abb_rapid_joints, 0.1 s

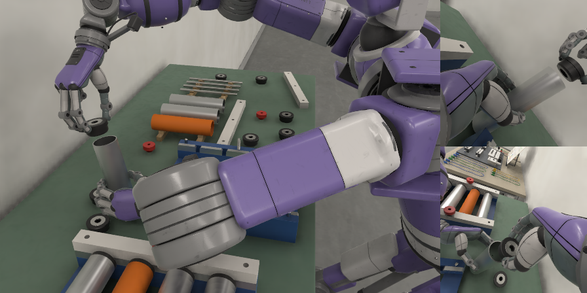R joints 142 3 -121 48 -23 61 138, 607 79 1022, -16 4 -99, 31 95 -1, 40, tips 16 20 124, 24 74 125, 7 75 125, -10 43 55. L joints 118 41 -133 119 -26 -76 -146, 569 93 894, 69 -71 -15, -71 -70 9, 42, tips 15 -18 124, 21 -74 125, 4 -74 126, -12 -74 121. Torso joints 366. Base. Camera 236 656 1345, 18 -84 -51, -98 -21 1
T_ROB_R: MoveAbsJ [141.9,3.5,-121.2,48.1,-23.2,60.5,138.1], vmax, fine, tool0;
T_ROB_R: g_MoveTo 40.0;
T_ROB_R: Set_thumb [16.5,19.6,124.3];
T_ROB_R: Set_index [23.9,74.2,125.2];
T_ROB_R: Set_middle [6.6,74.8,124.9];
T_ROB_R: Set_ring [-10.0,42.9,55.5];
T_ROB_L: MoveAbsJ [118.5,41.2,-132.6,119.3,-25.5,-75.9,-146.0], vmax, fine, tool0;
T_ROB_L: g_MoveTo 41.7;
T_ROB_L: Set_thumb [15.1,-17.7,124.3];
T_ROB_L: Set_index [21.1,-74.4,125.2];
T_ROB_L: Set_middle [3.9,-74.5,125.6];
T_ROB_L: Set_ring [-12.1,-74.5,121.3];
Set_torso [366.2];
Set_base [0.0,0.0,0.0];

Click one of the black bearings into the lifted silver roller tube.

T_ROB_R: MoveAbsJ [142.2,3.9,-121.6,50.6,-23.3,59.5,139.3], vmax, fine, tool0;
T_ROB_R: g_MoveTo 25.4;
T_ROB_R: Set_thumb [17.6,40.3,119.6];
T_ROB_R: Set_index [22.7,63.9,123.3];
T_ROB_R: Set_middle [6.3,64.6,122.1];
T_ROB_R: Set_ring [-10.0,42.5,55.8];
T_ROB_L: MoveAbsJ [118.5,41.2,-132.6,119.3,-25.4,-75.9,-146.0], vmax, fine, tool0;
T_ROB_L: g_MoveTo 26.6;
T_ROB_L: Set_thumb [15.4,-40.7,119.4];
T_ROB_L: Set_index [21.4,-62.4,122.4];
T_ROB_L: Set_middle [4.1,-66.5,123.6];
T_ROB_L: Set_ring [-11.8,-70.7,120.6];
Set_base [0.0,-0.2,0.0];
